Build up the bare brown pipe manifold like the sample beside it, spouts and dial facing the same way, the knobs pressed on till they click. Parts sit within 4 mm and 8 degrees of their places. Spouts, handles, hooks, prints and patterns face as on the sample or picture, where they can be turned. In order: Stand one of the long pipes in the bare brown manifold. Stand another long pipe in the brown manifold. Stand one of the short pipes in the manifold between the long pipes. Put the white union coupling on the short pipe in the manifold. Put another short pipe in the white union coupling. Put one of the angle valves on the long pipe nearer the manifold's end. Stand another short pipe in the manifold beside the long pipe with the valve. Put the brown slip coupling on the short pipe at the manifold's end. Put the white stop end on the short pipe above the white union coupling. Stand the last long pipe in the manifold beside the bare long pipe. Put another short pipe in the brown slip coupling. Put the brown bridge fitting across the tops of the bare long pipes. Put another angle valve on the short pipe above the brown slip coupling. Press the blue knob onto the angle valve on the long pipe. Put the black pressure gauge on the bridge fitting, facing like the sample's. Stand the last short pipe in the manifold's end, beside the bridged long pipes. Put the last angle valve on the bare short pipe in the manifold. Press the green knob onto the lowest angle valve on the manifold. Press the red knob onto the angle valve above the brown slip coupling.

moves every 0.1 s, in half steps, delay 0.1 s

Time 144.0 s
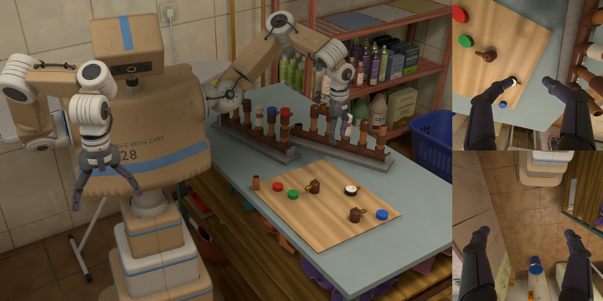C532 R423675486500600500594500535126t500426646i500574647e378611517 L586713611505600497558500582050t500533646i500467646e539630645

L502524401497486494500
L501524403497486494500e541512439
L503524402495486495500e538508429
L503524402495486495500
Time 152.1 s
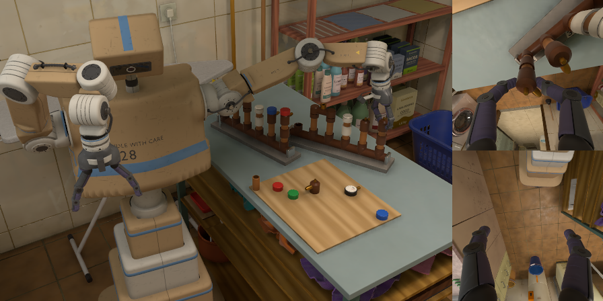C532 R424675486500600500594500535126t500426646i500574647e378611517 L629712630519598504469502595025t500519644i500477646e559643621

hold
L494494501
hold
hold
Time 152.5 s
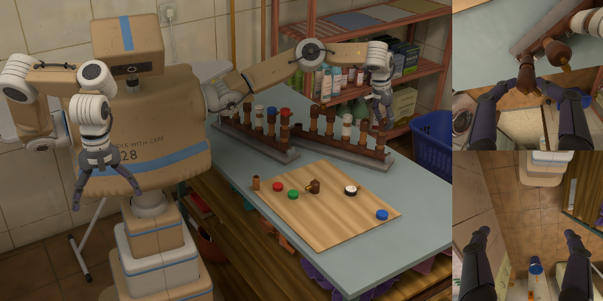C532 R424675486500600500594500535126t500426646i500574647e378611517 L629712630519598504469502595025t500519644i500477646e559643620

hold
L496496501t500465480i500552465
Lt500484493i500526490
L496498501t500501500i500500501
L496500501t500502500i500498500
Lt500504500i500496500
Lt500511501i500490500
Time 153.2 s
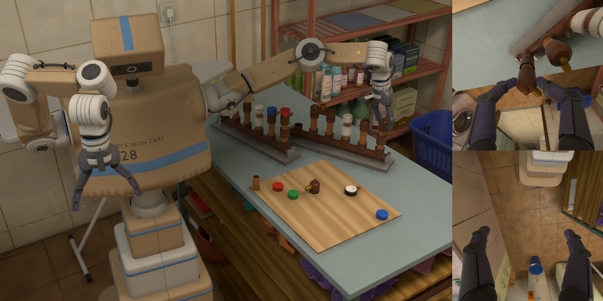C532 R423675486500600500594500535126t500426646i500574647e377611517 L629712630519598504469502595030t500522645i500475647e559643621

Lt500513501i500489500
Lt500508501i500493500
Li500498500
hold
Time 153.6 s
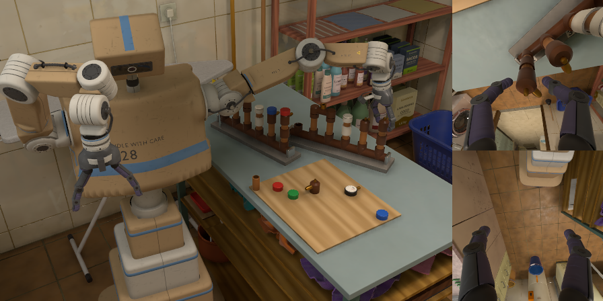C532 R423675486500600500594500535126t500426646i500574647e377611517 L629712630519598504469502595052t500534645i500465646e559643621

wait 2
L496494501
L496476501
L494452499
L492432485500504500500
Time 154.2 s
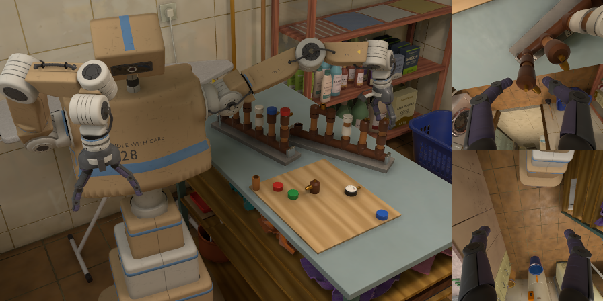C532 R424675486500600500594500535126t500426646i500574647e377611517 L629709630519598504469502595052t500534646i500466647e558642620

L487422466500510500500
L480456439500514502500
L477508418500518502500
L476538412500522502500
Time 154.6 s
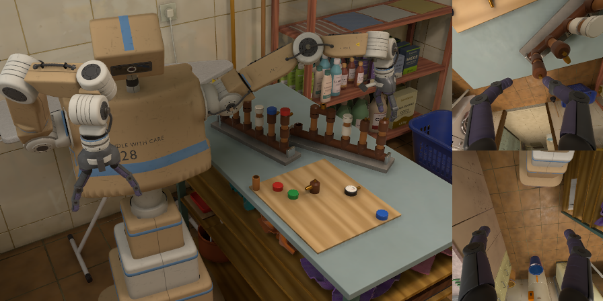C532 R423675486500600500594500535126t500426646i500574647e377611517 L627698620519598503476501597052t500534646i500466647e556635614

L474548410500522502500
L474552410500522500500
L474552410500522500500
L474552410498522500500
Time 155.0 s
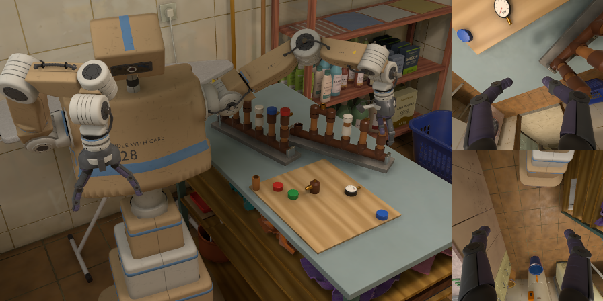C532 R424675486500600500594500535126t500426646i500574647e378611517 L622710599518598501493500600052t500534646i500466647e555634615

L476552412498520500500
L478552412498522500500
L478552412500522502500
L476550414500520502500
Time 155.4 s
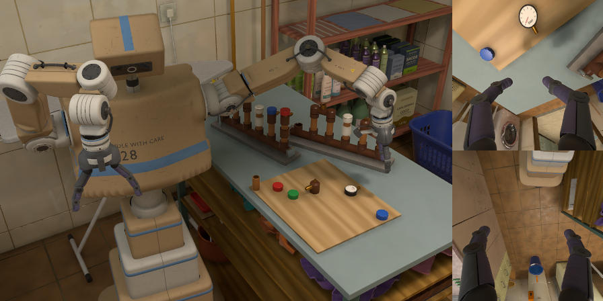C532 R423675486500600500594500535126t500426646i500574647e377611517 L617722579518598498510500600052t500534646i500466647e558638610

L476552412498522500500
L479552418498520500500
L478554422498518500500
L483550445498514500500
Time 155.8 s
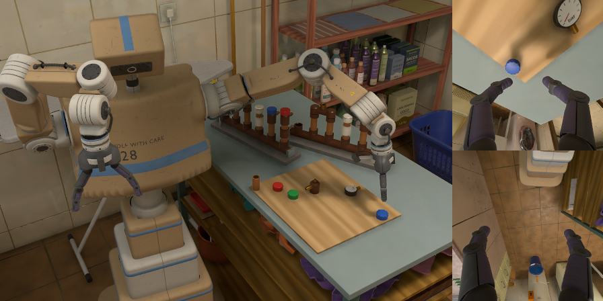C532 R423675486500600500594500535126t500426646i500574647e377611517 L613734560517599497525499597052t500534646i500466647e560643597

L490542470498508500500
L495524489
hold
hold
